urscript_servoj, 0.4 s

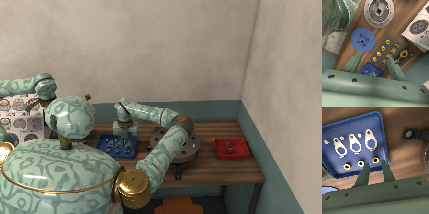R joints 119 23 -98 102 -112 102 34, 506 -61 53, 0 0 -100, 21 -98 0, 31. L joints 139 53 -81 131 -98 127 -12, 359 200 205, 0 0 -100, 77 64 0, 66. Torso joints 169. Base. Camera -513 -494 991, 81 22 -55, 27 -96 2
servoj([2.0802, 0.3954, -1.7078, 1.7822, -1.9486, 1.7859, 0.5975]) # right
rq_move(184) # right
servoj([2.4191, 0.9307, -1.4182, 2.2904, -1.7112, 2.2149, -0.2064]) # left
rq_move(101) # left
set_torso([0.169])
set_base([0.000, 0.000, 0.0000])

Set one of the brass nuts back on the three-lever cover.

servoj([2.0424, 0.3961, -1.7246, 1.7844, -1.9705, 1.7546, 0.6098]) # right
set_base([0.000, 0.000, -0.0003])
